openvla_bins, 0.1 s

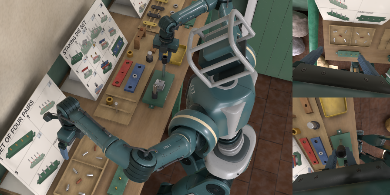R 87 -182 2038, -2 63 78, 95 25 -18, 27. L -256 166 1572, -2 63 77, 46 -68 57, 110. Base. Camera 1608, 2 -63 -77

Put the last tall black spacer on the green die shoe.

128 129 129 128 128 128 0 128 128 128 128 128 128 255 128 128 128
